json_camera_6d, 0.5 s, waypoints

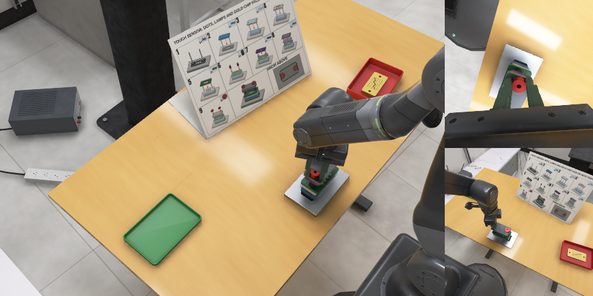R 224 59 1170, 0 61 80, -97 -19 14, 22. Base. Camera 1863, 0 -60 -80
{"arm": {"position": [0.224, 0.059, 1.170], "rotation": [-0.236, 0.773, -0.588, -0.972, -0.187, 0.144], "gripper": 0.022}, "base": [0.000, 0.000, 0.000]}

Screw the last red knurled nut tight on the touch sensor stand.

{"arm": {"position": [0.223, 0.058, 1.170], "rotation": [-0.856, 0.410, -0.315, -0.517, -0.681, 0.519], "gripper": 0.017}, "base": [0.000, 0.000, 0.000]}
